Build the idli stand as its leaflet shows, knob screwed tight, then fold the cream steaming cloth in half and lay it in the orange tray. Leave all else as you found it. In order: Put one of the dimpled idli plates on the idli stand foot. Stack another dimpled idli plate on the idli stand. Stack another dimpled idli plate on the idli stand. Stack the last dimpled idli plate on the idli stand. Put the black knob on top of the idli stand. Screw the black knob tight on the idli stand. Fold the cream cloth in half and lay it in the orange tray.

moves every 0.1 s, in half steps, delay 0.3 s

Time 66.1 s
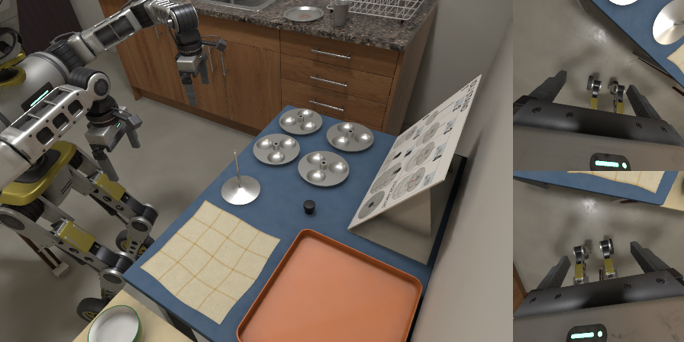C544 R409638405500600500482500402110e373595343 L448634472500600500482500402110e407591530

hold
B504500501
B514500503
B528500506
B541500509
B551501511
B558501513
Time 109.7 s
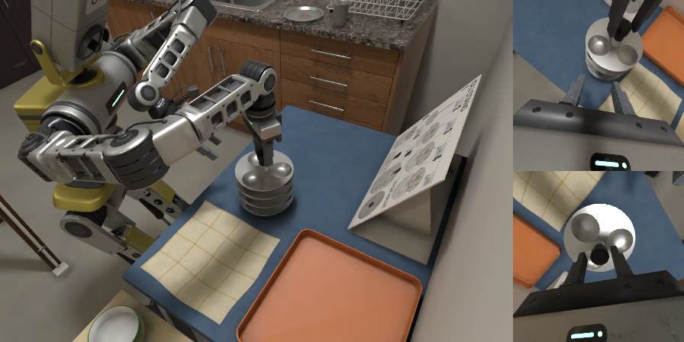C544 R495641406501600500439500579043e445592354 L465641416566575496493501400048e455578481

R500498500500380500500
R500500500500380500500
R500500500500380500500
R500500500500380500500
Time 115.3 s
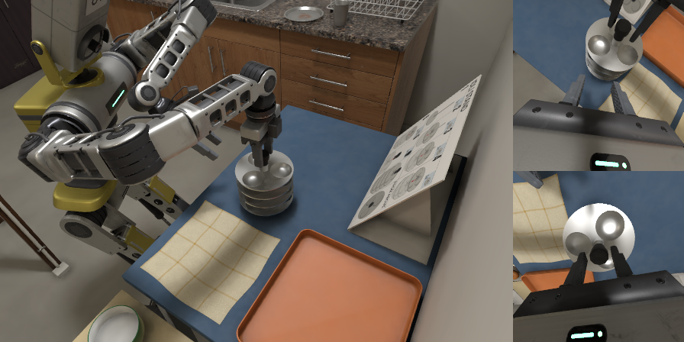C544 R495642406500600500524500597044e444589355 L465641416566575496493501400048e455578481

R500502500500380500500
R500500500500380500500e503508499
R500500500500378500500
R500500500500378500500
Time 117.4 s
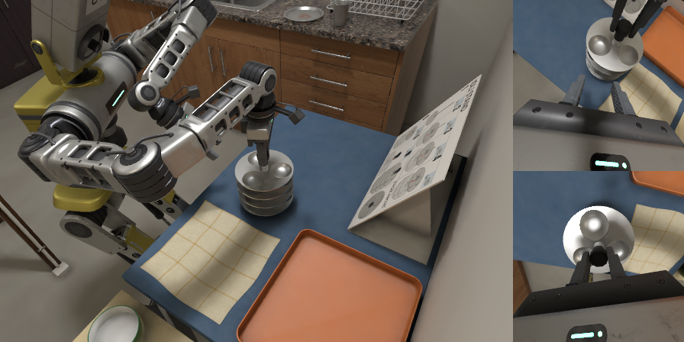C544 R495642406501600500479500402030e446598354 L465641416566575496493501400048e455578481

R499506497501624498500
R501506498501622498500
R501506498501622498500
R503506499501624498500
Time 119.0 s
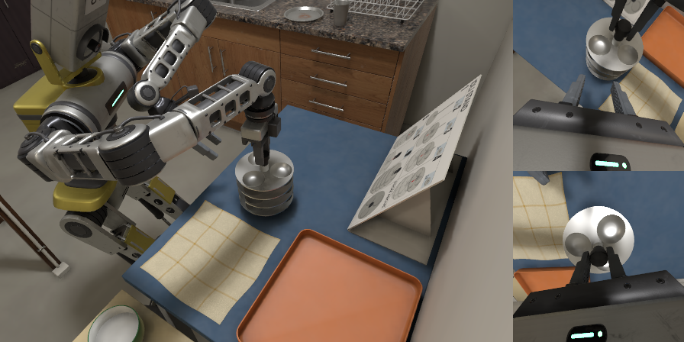C544 R494642407500600501566499576030e444588355 L465641416566575496493501400048e455578481

R504504493497624501500
R503502492497616501500
R503502492498574499500
R502502494498530499500
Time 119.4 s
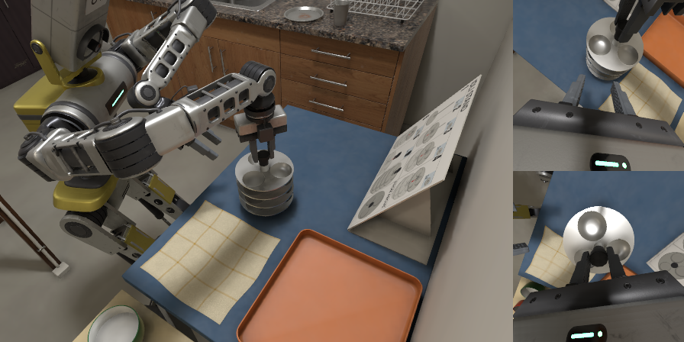C544 R495642407500600501600500507030e443585356 L465641416566575496493501400048e455578481

hold
hold
R502502494497502501514
hold
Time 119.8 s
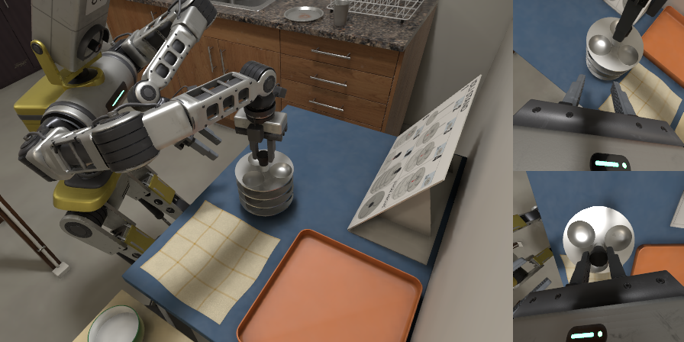C544 R495642407500600501593500464030e442583357 L465641416566575496493501400048e455578481

hold
hold
R500500500500492500500
R500500500500454500500e499500497
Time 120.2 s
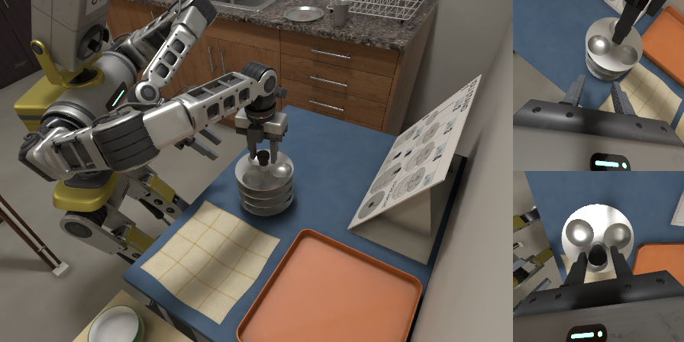C544 R495642406500600500593500464044e442583357 L465641416566575496493501400048e455578481

R501500498500412500500
R500500500500392500500
R500500500500388500500
R500500500500386500500
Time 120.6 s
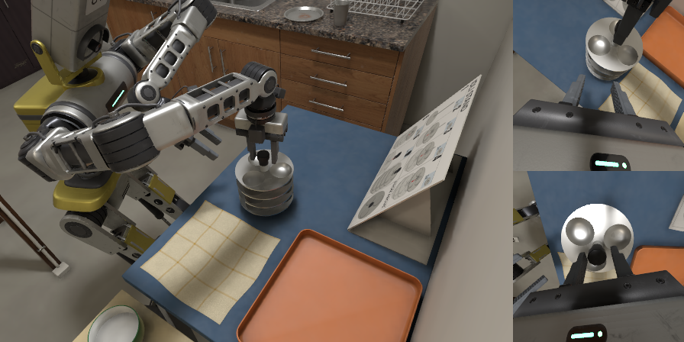C544 R495642406500600500599500486044e443584356 L465641416566575496493501400048e455577481

R500500500500386500500
R500500500500388500500
R500500500500388500500
R500502500500388500500
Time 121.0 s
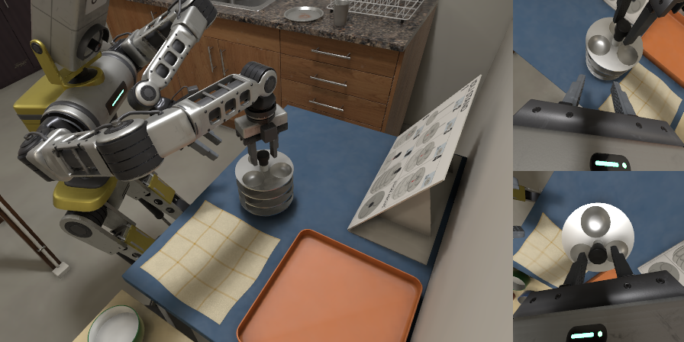C544 R495642406500600500576500564044e444588355 L465641416566575496493501400048e455578481

R500500500500386500500e501508498
R500500500500386500500
R500500500498388499500
R500500500500388500500
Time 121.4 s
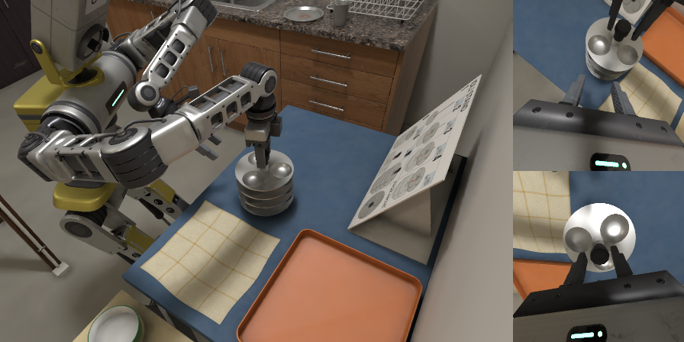C544 R495642406500600500493500600044e444591354 L465641416566575496493501400048e455578481

R500500500500388500500
R500500500500388500500
R500500500500386500500
R500500500500386500500e503504502
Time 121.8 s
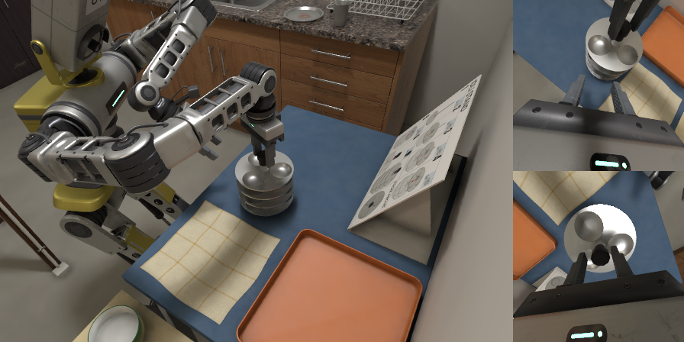C544 R495642406500600500428500569044e445594354 L465641416566575496493501400048e455578481

R501500498498388499500
R500500500500388500500
R500502500499386502500
R500500500499386502500
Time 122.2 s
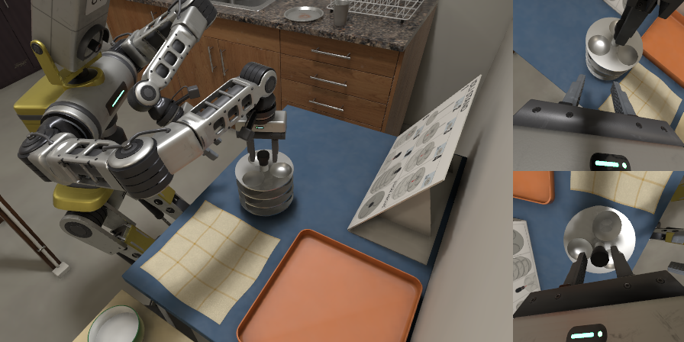C544 R495642406500600500400500492044e446595354 L465641416566575496493501400048e455578481

R499500502500388500495
R500500500500388500500
R500500500500394500500
R500500500500434500500
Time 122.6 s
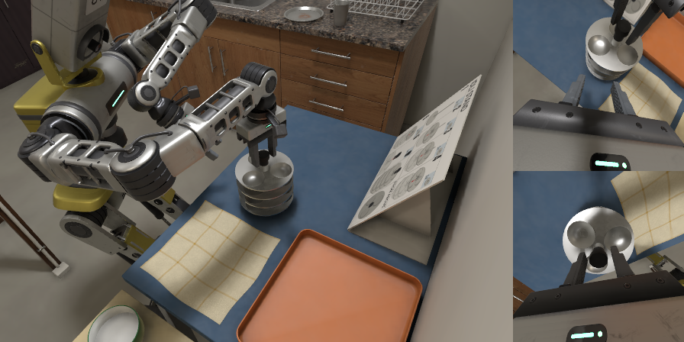C544 R495642406500600500448500415039e446598354 L465641416566575496493501400048e455578481

R500500500500476500461
hold
hold
hold
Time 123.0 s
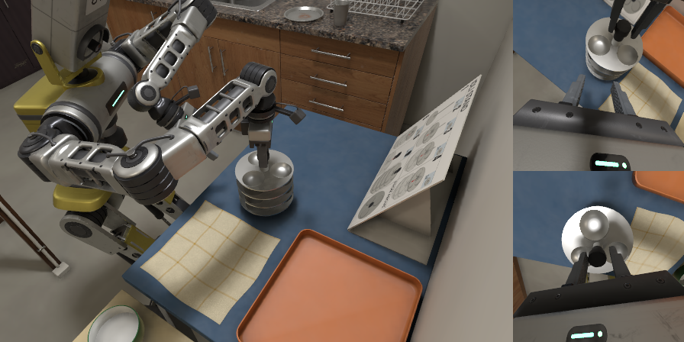C544 R495642406500600500496500400030e447599354 L465641416566575496493501400048e455578481

R499502497500508500500e498492499
R499504497500546500500
R499508497500588500500
R500510496500610500500
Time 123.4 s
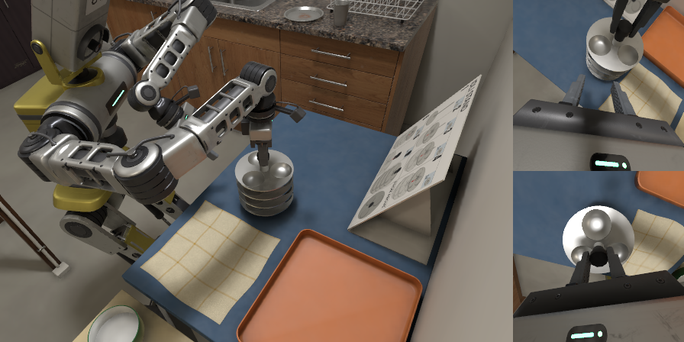C544 R495642406500600500496500400030e446598354 L465641416566575496493501400048e455578481

R500514496500614500500
R500514496501612498500
R502514497501612498500
R502514497501614498500e494492494
